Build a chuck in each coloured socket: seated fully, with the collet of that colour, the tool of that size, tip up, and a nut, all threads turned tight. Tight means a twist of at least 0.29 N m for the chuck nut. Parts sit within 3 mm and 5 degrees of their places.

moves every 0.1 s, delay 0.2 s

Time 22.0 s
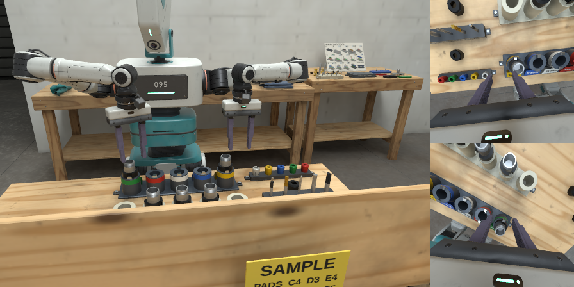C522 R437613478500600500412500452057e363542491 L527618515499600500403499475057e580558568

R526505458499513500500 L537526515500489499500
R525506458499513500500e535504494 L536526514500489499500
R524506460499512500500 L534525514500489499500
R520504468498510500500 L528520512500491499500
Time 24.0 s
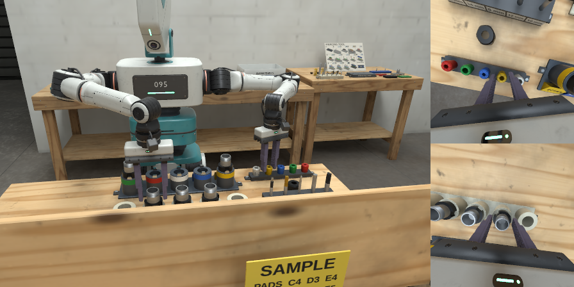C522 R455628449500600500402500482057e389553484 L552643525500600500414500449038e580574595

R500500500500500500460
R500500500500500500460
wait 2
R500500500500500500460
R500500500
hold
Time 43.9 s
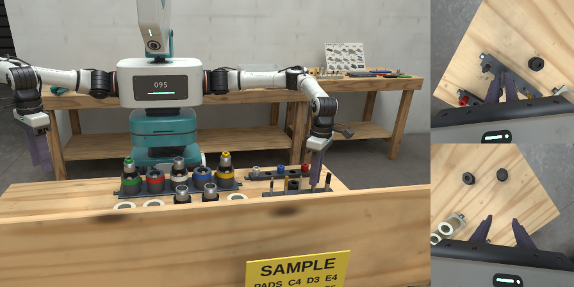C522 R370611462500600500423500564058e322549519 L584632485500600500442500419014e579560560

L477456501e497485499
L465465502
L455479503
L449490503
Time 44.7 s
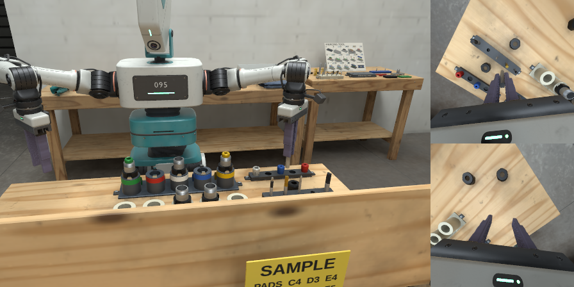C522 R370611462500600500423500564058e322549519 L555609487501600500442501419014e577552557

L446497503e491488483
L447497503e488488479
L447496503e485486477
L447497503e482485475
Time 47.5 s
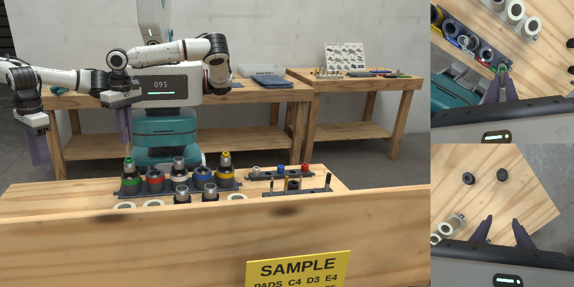C522 R370611462500600500423500564058e322548519 L426602495500600500442500419014e499529512

L500513499
L501513500
L500519500
L500524500
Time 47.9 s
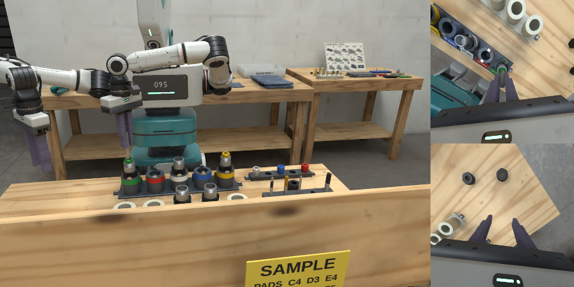C522 R370611462500600500423500564058e322548519 L426608494500600500442500419014e498531511

L500522500
L500515500
L500507500
hold
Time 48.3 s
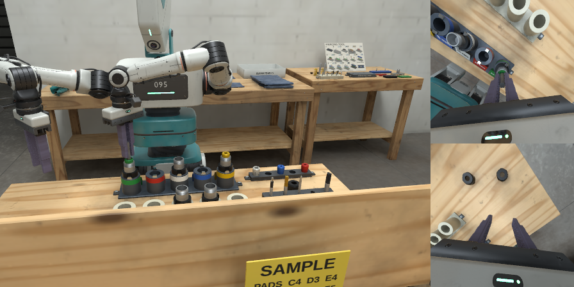C522 R370611462500600500423500564058e322548519 L426617494500600500442500419014e498535509

hold
L500500500500500500514
L500498500
L500489500
L500479500
L500470500
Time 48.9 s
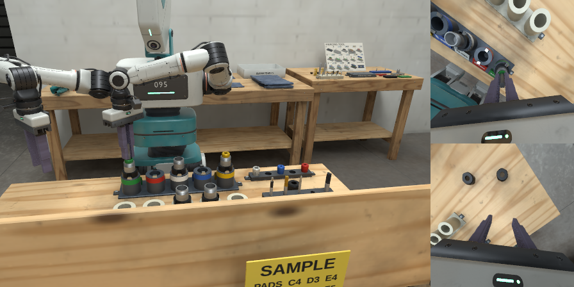C522 R370611462500600500423500564058e322549519 L426616494500600500442500419028e498534509

L501463499
L506458497e505482510
L513459493500500500530
L526474486
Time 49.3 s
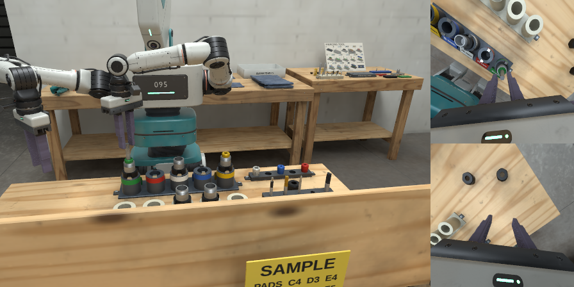C522 R370611462500600500423500564058e322548519 L426602494500600500442500419028e500528512

L538492480
L544505477
L544510476
L542513477
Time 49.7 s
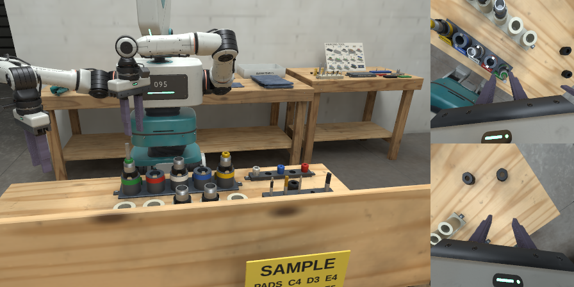C522 R370611462500600500423500564058e322548519 L439593487499600500442500419057e512527513

L542514477
L542514477e527509503
L542514477e525509504
L542514477e524511503
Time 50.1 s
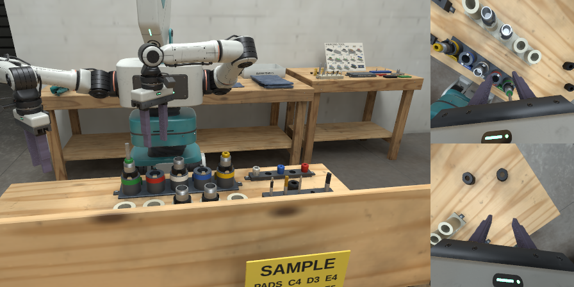C522 R370611462500600500423500564058e322549519 L458598477499600500442500419058e526532513

L543514477e522512503
L542514477
L542514478
L540517479
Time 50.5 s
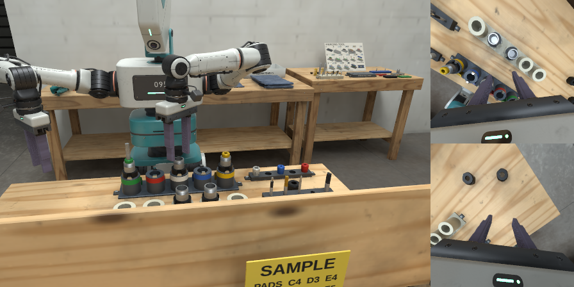C522 R370611462500600500423500564058e322549519 L477605466499600500442500419058e536538515

L536521481
L527521485
L517518490
L508510495
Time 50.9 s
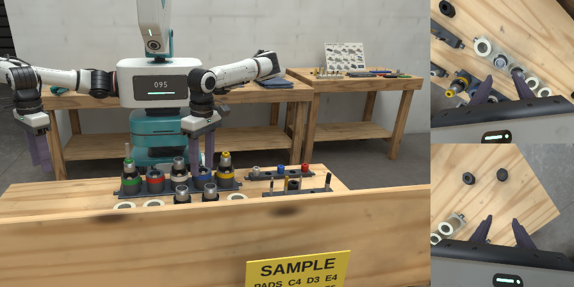C522 R370611462500600500423500564058e322549519 L494613458500600500442500419058e542544515

hold
hold
L500500500
L500502500
L500511499
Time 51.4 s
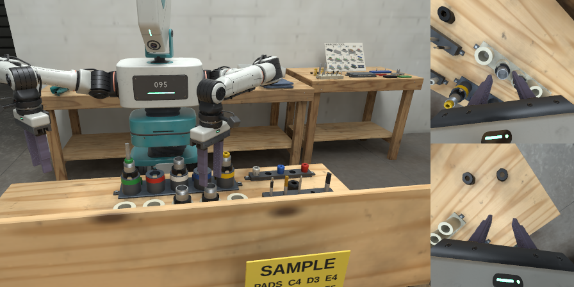C522 R370611462500600500423500564058e322549519 L497617456500600500442500419058e543546515

L500520499
L499523499
L500521500
L500514500e500503499
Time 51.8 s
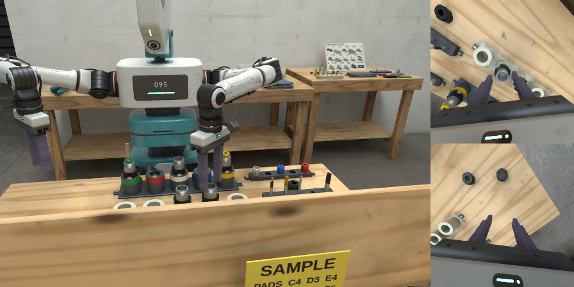C522 R370611462500600500423500564058e322549519 L497623456500600500442500419058e543549514

L500508500
hold
hold
L500500500500500500460
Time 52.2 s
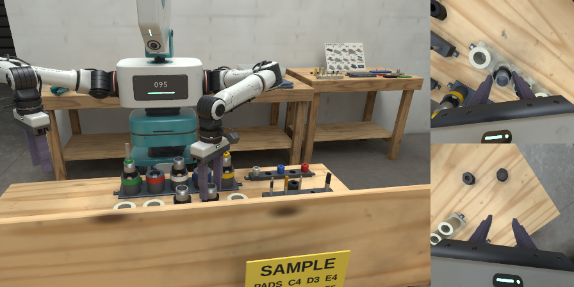C522 R370611462500600500423500564058e322548519 L497628455500600500442500419058e543550514

L500500500500500500460
L500500500500500500460
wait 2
L500500500500500500463
hold
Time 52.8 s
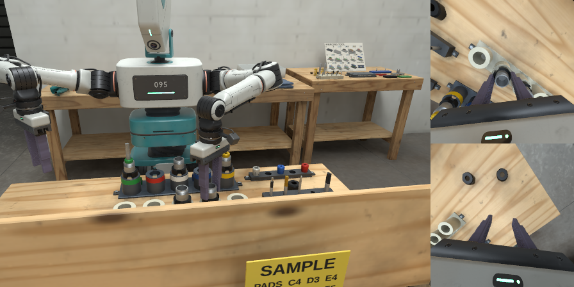C522 R370611462500600500423500564058e322549519 L497628455500600500442500419037e543550514

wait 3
L500490500
L500479500
L499465499
L499458500500501500500
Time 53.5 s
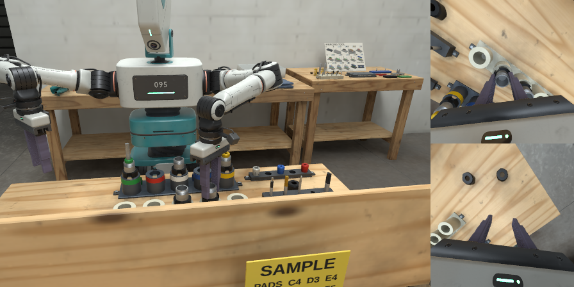C522 R370611461500600500423500564058e322549519 L497626456500600500442500419038e543549514

L499462502500507500500
L499470504499514500500
L499479509499518500500
L498484514500518500500
